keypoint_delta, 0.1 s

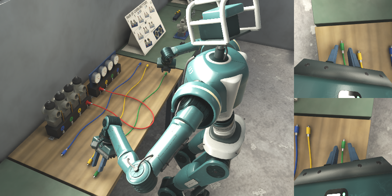R 126 977 1460, 4 87 49, 100 1 -9, 30. L -205 978 724, -33 87 -37, -74 1 67, 30. Base. Camera 1023, 0 64 77, 100 -1 0

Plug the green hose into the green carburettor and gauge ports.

R500504502 L500504499498500501498500500 B500500500
